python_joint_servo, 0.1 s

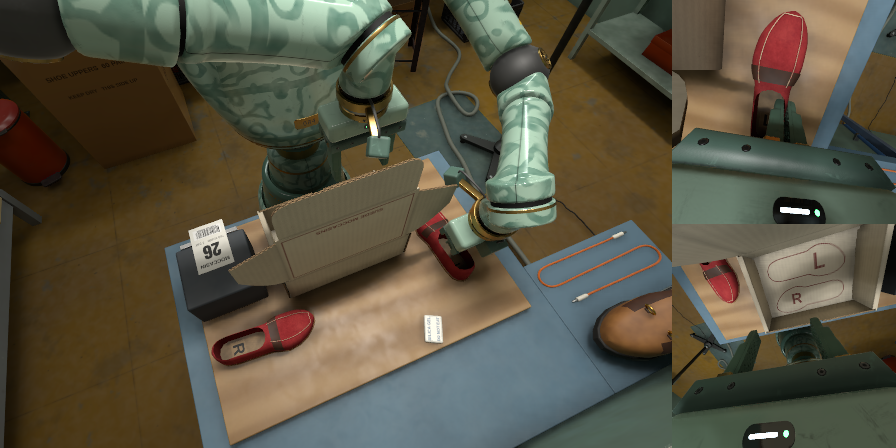R joints 120 6 -111 110 131 -77 117, 348 22 188, 0 0 -100, 0 -100 0, 70. L joints 57 23 -53 81 113 -138 -81, 480 163 43, -20 -1 -98, -2 100 -1, 4. Torso joints 367. Base. Camera 667 -138 635, -46 16 -87, 38 93 -2
right.servo_j([2.100, 0.097, -1.945, 1.914, 2.278, -1.348, 2.043])
right.gripper.move(0.070)
left.servo_j([0.989, 0.407, -0.933, 1.422, 1.977, -2.415, -1.413])
left.gripper.move(0.004)
torso.move(0.367)
base.move(0.000, 0.000, 0.000)

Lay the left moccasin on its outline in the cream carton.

right.servo_j([2.100, 0.098, -1.944, 1.912, 2.280, -1.350, 2.041])
right.gripper.move(0.035)
left.servo_j([0.989, 0.407, -0.933, 1.421, 1.977, -2.415, -1.413])
left.gripper.move(0.000)
